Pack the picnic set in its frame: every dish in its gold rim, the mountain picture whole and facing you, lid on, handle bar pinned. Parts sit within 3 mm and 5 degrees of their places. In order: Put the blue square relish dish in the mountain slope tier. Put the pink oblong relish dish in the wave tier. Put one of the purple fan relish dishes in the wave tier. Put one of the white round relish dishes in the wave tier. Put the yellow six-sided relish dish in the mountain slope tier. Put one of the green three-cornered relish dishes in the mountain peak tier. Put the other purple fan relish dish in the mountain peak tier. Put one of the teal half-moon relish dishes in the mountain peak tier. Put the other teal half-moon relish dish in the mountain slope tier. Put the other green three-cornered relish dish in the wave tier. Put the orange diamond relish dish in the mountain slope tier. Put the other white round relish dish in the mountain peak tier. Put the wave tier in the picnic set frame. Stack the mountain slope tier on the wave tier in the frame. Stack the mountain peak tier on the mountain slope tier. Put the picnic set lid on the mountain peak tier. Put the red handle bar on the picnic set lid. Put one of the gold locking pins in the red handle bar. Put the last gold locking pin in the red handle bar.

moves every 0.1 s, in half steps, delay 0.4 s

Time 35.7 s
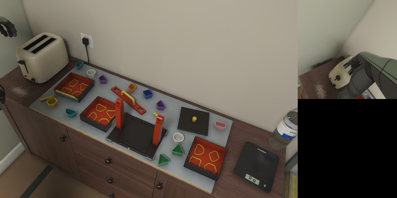C546 R338668489500600500505500600115t519487648i527625649m505626650r484626645e360675405

hold
B495500500
B483500500
B470500500
B463500500
B465500500
B476500500
B491500499
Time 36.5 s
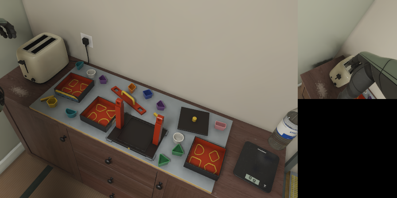C546 R338668483500600499505501600115t519487648i527625649m505626650r484626645e360674398

B500500493
B501500483
B500500471
R504494493 B500500461
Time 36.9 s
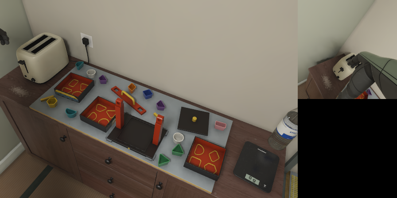C546 R337667470500600501505499600115t519487648i527625649m505626650r484626645e359675387

R505496496 B500500453
B500500447
B500500442
R502500501 B500500439
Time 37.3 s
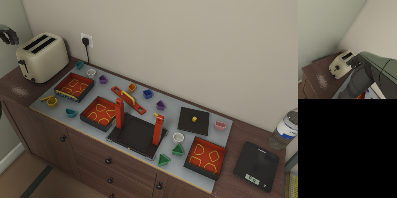C546 R351667474500600500513500599115t519487648i527625649m505626650r484626645e366675389

B500500438
B500500439
B500500442
B500500447
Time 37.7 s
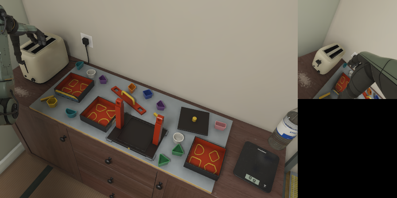C546 R383668478500600500530500595115t519487648i527625649m505626650r484626645e383675390

B500500454
B500500463
R497500498 B500500472
R496500500 B500500482
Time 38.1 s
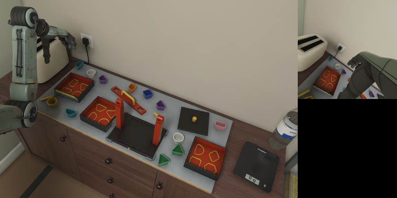C546 R415668474500600500546500589115t519487648i527625649m505626650r484626645e399675389

R495500502
B506500502
B517500508
B530500513
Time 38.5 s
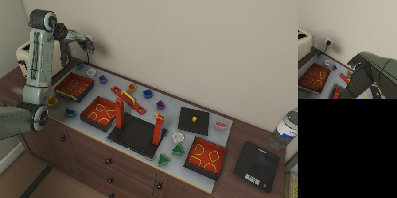C546 R430668470500600500554500584115t519487648i527625649m505626650r484626645e407675387

R507506508 B540501517
B548501520
B553501521
B555501521
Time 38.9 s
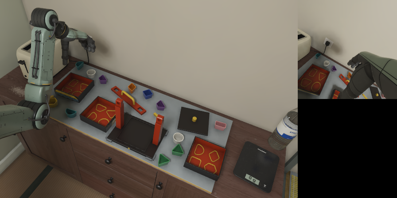C546 R430667476500600501553499585115t519487648i527625649m505626650r484626645e409675393

R498500499 B553501522
B549501520
B543501517
R499498497 B534500513
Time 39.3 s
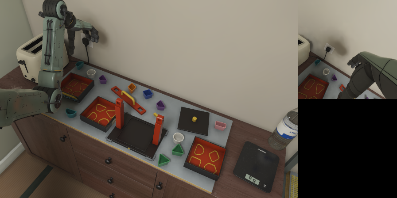C546 R431668496500600500548500588115t519487648i527625649m505626650r484626645e413675408

B522500509
B510500505
hold
hold
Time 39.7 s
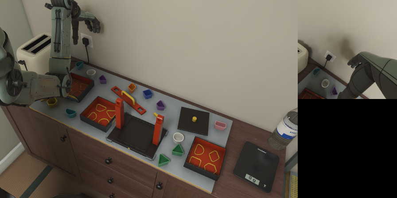C546 R430668519500600500542500591115t519487648i527625649m505626650r484626645e418675432

hold
hold
hold
Ri499500500m500496500
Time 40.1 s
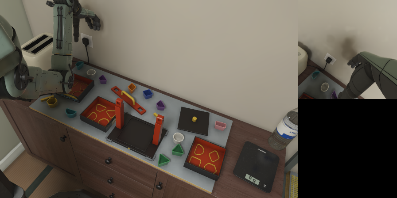C546 R429667520500600500542500591115t519487648i527625649m505626650r484626645e418675434

Ri497500500m500472496r500482501
Ri494500500m501440475r500449490
Ri494500499m502439453r502427457
Rm502461450r503445438
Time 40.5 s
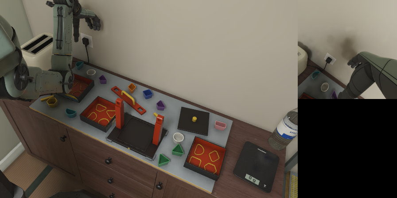C546 R429668520500600500542500591115t519487648i527625649m505625650r484626645e418675434

Rm502485470r503477448
Rm501496489r501497475
Rm500498493
Rt500501500i499500500r500500498
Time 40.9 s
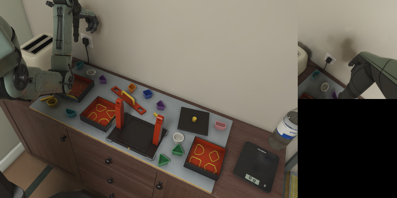C546 R429668520500600500542500591083t519487647i521621650m507557605r486551605e418675434

R505504498t500504501i499497500m500500496
R515508494t500507501i500494500
R528516491500504500500t500509501i500491500
R539524488500508500500t500511500i500491499
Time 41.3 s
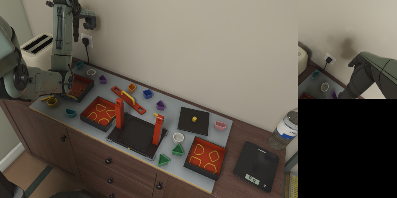C546 R429668520500600500542500591079t520487648i520620650m508552591r487548580e418675434

R549532486500510500500t500511500i500490500
R554534485500512500500t500511500i500490500
R555536483500514500500t500511500i500490500
R556534481498516499500t500511500i500489500
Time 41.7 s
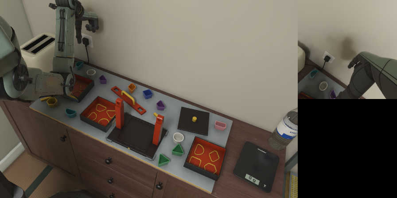C546 R434670519500600500544500590067t520496649i520611650m508553589r487548580e420676433

R558536482498516499500t500511500i500489500
R557536484500516500500t500510500i500489500
R555536483500516500500t499510500i500489500
R555534483498516499500t500510500i501489500
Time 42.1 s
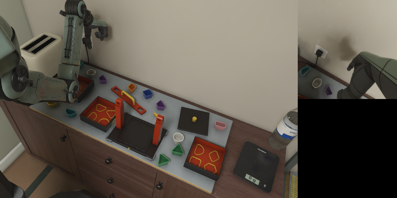C546 R447679515500600499553501585044t520512649i520597650m508553589r487548580e425681426

R555536483498516499500t500510500i501489500
R557536484501516498500t500510500i500494500
R555534483501516498500t500504500
R555534483498516499500t501512497i502486496m500500498r500500498
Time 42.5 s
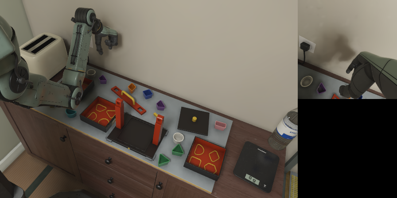C546 R460687511500600499563501577024t519524649i520583650m508553589r487548580e429684422

R555536483498516499500t500501500i500499500m500500501r499500500
R557534484500516500500t500503500m500500501r500500501
R556536481500516500500t500508498i501495498m500500499r500500499
R555536483501516498500t500499500i500502500m499500500r501500500
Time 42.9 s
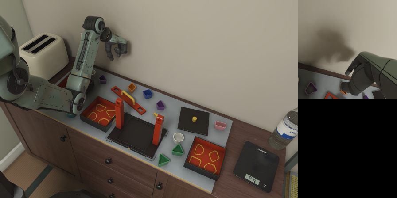C546 R472695507500600498572502569010t520534648i521574650m508553589r487548579e433686417

R555536483499516497500t500499501m500500501
R555534483498516499500m500500501r500500501
R555534483500516500500
R555536483500516500500
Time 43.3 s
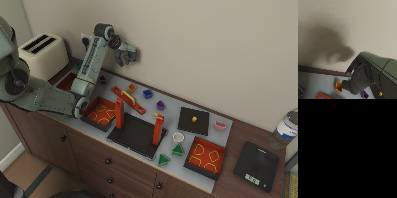C546 R485703504499600498580502560001t520541647i522569648m508553589r487548579e436688414

R555536483500516500500
R555536483501516498500
R554536485499516497500
R555538483498516499500
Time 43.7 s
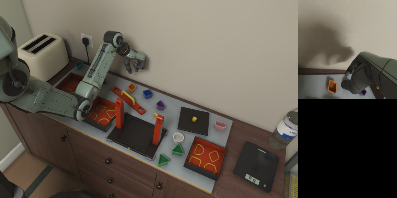C546 R497711500499600497587502550008t520537649i521575650m508553590r487548580e440688412

R553538484500516500500
R551542483500514500500
R542542487501512498500
R534544489501510498500
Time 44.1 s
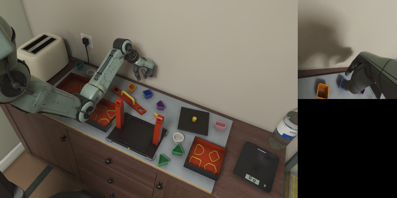C546 R509719496499600497592503538008t520537649i521575650m508553590r487548580e443687411

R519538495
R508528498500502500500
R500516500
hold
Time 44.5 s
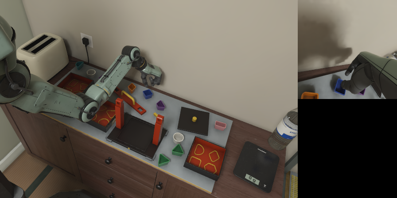C546 R519728493498600497595503530008t520537649i521575650m508553590r487548580e447686411

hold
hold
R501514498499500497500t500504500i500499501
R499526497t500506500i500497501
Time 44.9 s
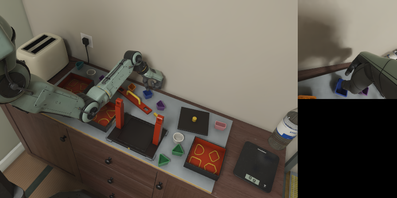C546 R520732493498600497596503529008t520537649i521575650m508553590r487548580e447687410

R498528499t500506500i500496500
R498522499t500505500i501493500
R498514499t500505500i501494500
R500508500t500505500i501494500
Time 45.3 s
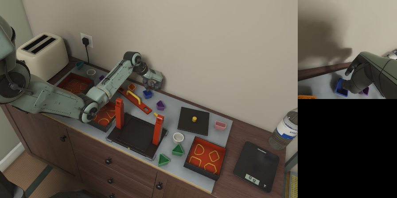C546 R520735493499600497596502529004t520540649i521574651m508553590r487548580e446687410

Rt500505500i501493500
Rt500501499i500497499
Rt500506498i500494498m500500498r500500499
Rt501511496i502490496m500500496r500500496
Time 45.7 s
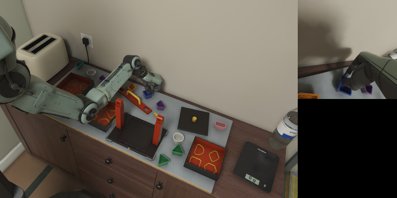C546 R519739493499600497596502529000t520546649i522567651m508553590r487548580e446687410

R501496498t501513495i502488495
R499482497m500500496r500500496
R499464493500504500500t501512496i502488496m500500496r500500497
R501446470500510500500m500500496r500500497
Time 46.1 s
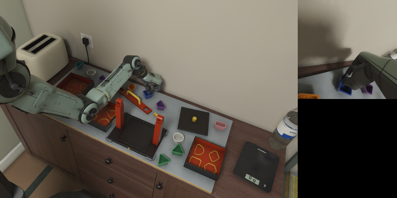C546 R520739493499600497596502529000t520547649i522565650m508553588r487549578e446687410

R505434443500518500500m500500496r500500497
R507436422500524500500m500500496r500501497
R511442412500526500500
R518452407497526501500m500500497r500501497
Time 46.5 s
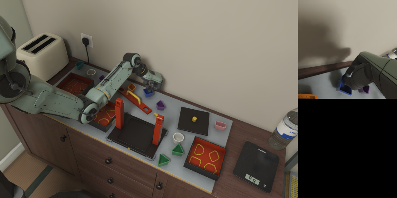C546 R520731490499600497597501525000t520548648i523564650m508553582r487549574e446688409

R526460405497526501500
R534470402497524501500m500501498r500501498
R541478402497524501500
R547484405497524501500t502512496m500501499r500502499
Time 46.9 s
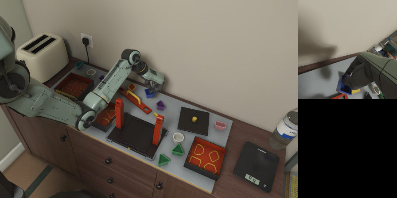C546 R522719472499600498600501507000t520548648i523564650m508553578r487550570e445692402

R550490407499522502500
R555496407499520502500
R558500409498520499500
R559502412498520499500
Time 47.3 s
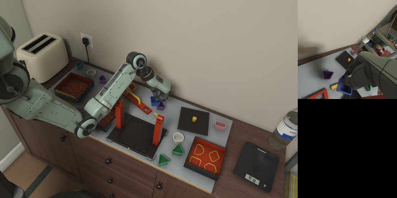C546 R531713450499600498599501488000t520548648i523564650m508554576r487551568e447694395

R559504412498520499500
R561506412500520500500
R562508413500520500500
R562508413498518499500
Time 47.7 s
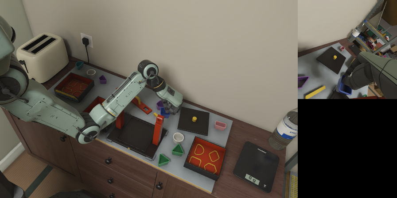C546 R543713430498600498596502473000t520548648i523564650m508554576r487552568e452694389

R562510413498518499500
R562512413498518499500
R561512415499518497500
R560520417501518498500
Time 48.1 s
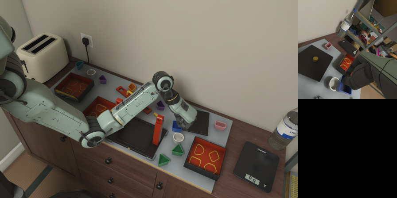C546 R557715411497600499592502460000t520548648i523564650m508554576r487552568e459692384

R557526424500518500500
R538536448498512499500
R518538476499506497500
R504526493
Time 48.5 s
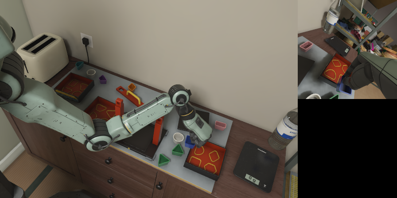C546 R570718392497600500585503447000t520548648i523564650m508554576r487552568e467689379

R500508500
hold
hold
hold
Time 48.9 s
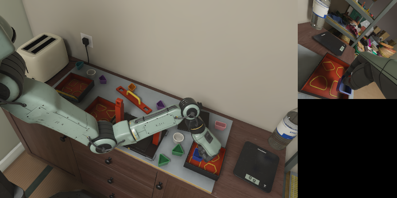C546 R576725385497600500582503442000t520548648i523564650m508554576r487552568e470688376

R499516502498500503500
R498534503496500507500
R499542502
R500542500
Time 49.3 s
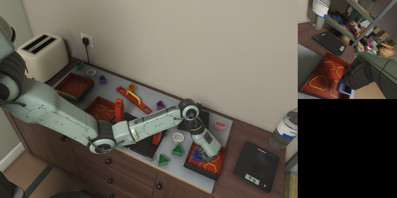C546 R576726385497600500582502442000t520548648i523564650m508554576r487552568e470688376

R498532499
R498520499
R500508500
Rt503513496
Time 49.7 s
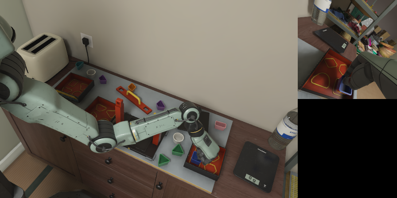C546 R576734385494600498582504442000t520548648i523564650m508554576r487552568e470687377

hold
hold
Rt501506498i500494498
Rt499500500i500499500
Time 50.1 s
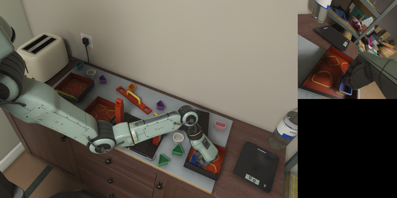C546 R576737385494600498582504442000t520548648i523564650m508554576r487552568e470688377

Rt500499500i500501500
hold
Rt500499500i500501500
Ri500501500
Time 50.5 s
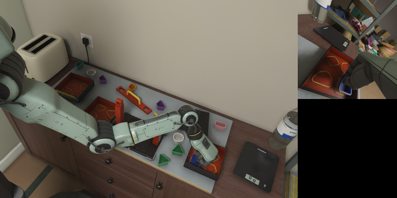C546 R576737385494600498582504442000t520547649i522565651m508554576r487552568e470688377

Rt501495499i500505499m500500501r500500501
Rt500491499i499509499m500501504r500498505
Rt500492500m500499508r500497508
Ri498506500m500499505r500497508
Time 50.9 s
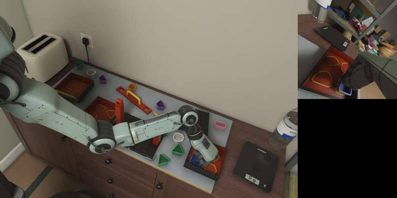C546 R576737385494600498582504442000t520545649i523566651m508554576r487552568e470688377

Rm500498507r500499506
Rr500500504
R500488500m500499505
R500466500m500500503
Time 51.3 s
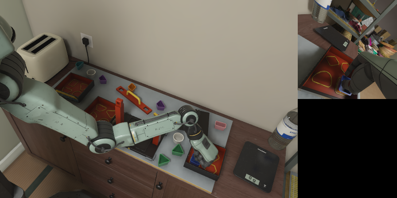C546 R576737385494600498582504442008t520537648i522575650m508553583r487549575e470688377

R506450515499500497500
R517446539501500494500
R530456565501498489500
R539472586502496485500
